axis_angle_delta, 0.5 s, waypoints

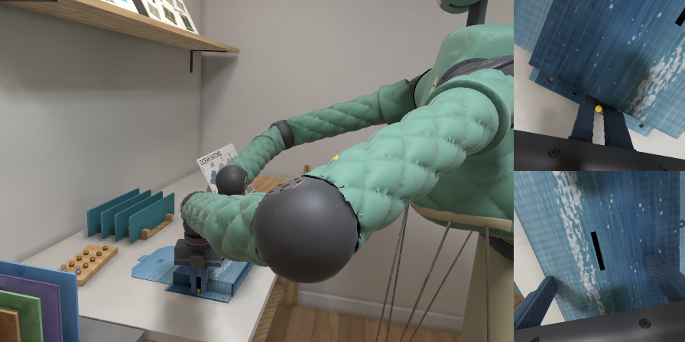R 630 98 51, 3 0 -100, 100 -6 3, 109. L 658 247 19, 2 -9 -100, -98 -22 0, 13. Base. Camera 357 1085 517, 19 -96 -22, -98 -21 5

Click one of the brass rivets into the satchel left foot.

right position: 0.1 0.0 -0.5; rotation: -0.14 -0.99 -0.09 1.1; gripper: 11.0
left position: 0.1 -0.1 0.2; rotation: 0.29 0.01 -0.96 8.0; gripper: 2.8
base: 0.0 0.0 0.0
